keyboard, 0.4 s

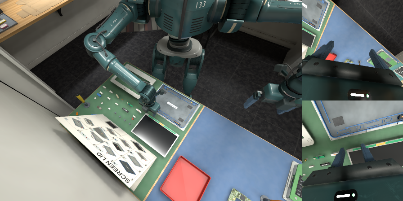R -38 750 329, 0 100 0, 80 0 -60, 49. L 411 507 230, 0 100 0, 97 0 -23, 110. Base. Camera 802, -4 88 47, 100 4 0

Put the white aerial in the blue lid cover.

R> a58 f8 w21 L> f1
